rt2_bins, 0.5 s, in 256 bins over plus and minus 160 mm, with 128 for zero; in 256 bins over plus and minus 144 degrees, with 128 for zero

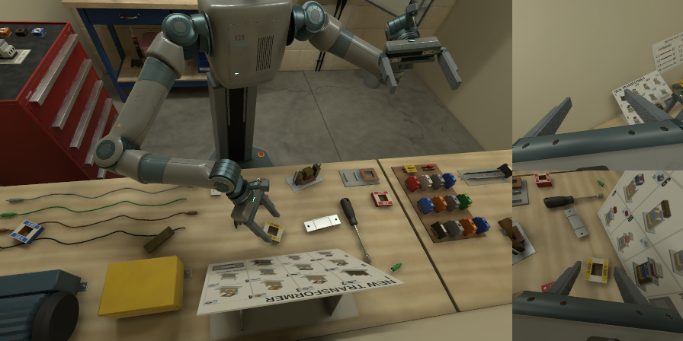R 668 -140 51, 39 44 -81, 74 -67 0, 79. L 595 258 445, 88 -46 -7, -46 -86 -22, 128. Base. Camera 900 -340 775, -51 27 -82, 38 92 6

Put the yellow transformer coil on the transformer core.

0 132 132 112 128 128 128 97 128 128 128 128 128 128 0 128 128 128
